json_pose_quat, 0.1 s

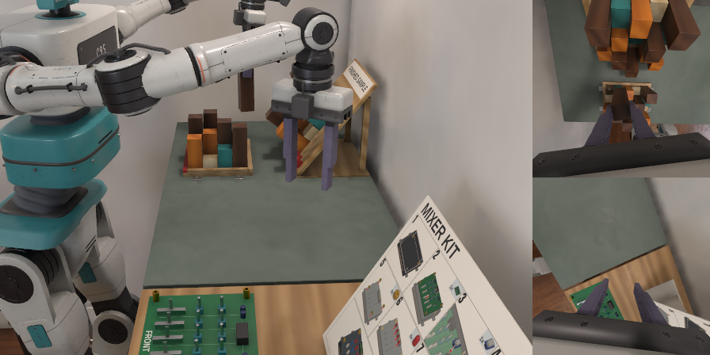R 606 -234 229, 0 0 -100, 93 -36 0, 58. L 387 396 249, -11 -5 -99, 38 -93 0, 37. Camera 663 -1207 675, -12 90 -42, 99 14 1
{"right": {"position": [0.606, -0.234, 0.229], "rotation": [0.001, -0.826, -0.564, 0.000], "gripper": 0.058}, "left": {"position": [0.387, 0.396, 0.249], "rotation": [0.014, 0.980, 0.191, -0.056], "gripper": 0.037}}

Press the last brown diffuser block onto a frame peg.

{"right": {"rotation": [0.000, -0.826, -0.564, 0.000]}, "left": {"position": [0.368, 0.425, 0.234], "rotation": [0.009, 0.989, 0.134, -0.058], "gripper": 0.000}}
